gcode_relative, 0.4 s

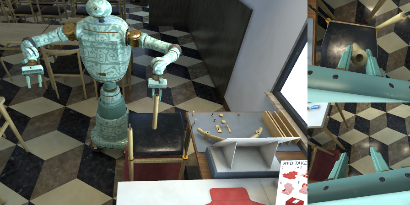R 536 -287 1164, 68 31 -66, 41 -91 0, 51. L 482 463 1134, 35 4 -94, 11 -99 0, 29. Base. Camera 1517 541 1976, -76 -7 -65, -13 99 5

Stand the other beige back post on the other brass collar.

T1 G91 G1 X0.2 Y-0.3 Z-0.1
T2 G91 G1 X0.0 Y0.0 Z0.0 A0.0 B0.0 C0.0 S0.0
M100 (base) -6.2 21.5 -0.3
